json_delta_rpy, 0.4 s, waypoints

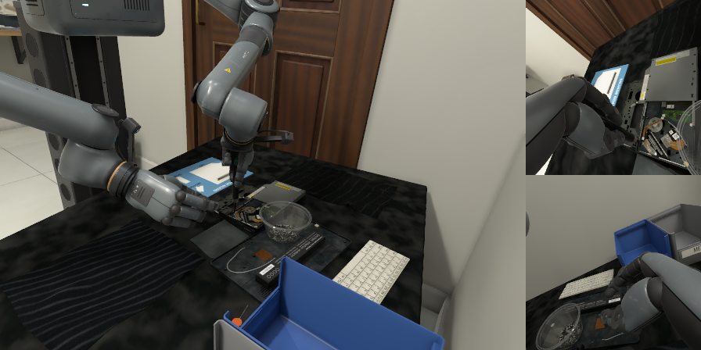R 514 -105 642, 30 81 -50, 94 -35 1, 8, tips 17 29 123, 25 64 125, 6 44 75, -13 40 67. L 456 57 617, -8 -2 -100, 70 -71 -4, 8, tips 16 -34 123, 24 -57 124, 6 -59 124, -14 -43 56. Base. Camera 883 -468 960, -50 74 -44, 81 59 7

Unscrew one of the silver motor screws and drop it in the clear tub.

{"right": {"position": {"x": 0.1, "y": 0.0, "z": 0.0}, "rotation": {"roll": 0.0, "pitch": 0.0, "yaw": 0.1}, "thumb": {"thumb_x": -0.2, "thumb_y": 0.3, "thumb_z": 0.1}, "index": {"index_x": 0.0, "index_y": -0.4, "index_z": -0.1}, "middle": {"middle_x": 0.0, "middle_y": 0.0, "middle_z": -0.5}, "ring": {"ring_x": -0.1, "ring_y": -0.2, "ring_z": -0.3}}, "left": {"position": {"x": -0.9, "y": -0.1, "z": -1.1}, "rotation": {"roll": 0.0, "pitch": 0.0, "yaw": 10.5}, "grip": 0.00, "thumb": {"thumb_x": 4.5, "thumb_y": -35.0, "thumb_z": -17.0}, "index": {"index_x": -1.5, "index_y": 18.4, "index_z": -8.5}, "middle": {"middle_x": 0.0, "middle_y": 19.7, "middle_z": -11.7}, "ring": {"ring_x": 0.1, "ring_y": 0.1, "ring_z": 0.2}}, "base": {"forward": 0.0, "left": 0.1, "turn_left": 0.0}}
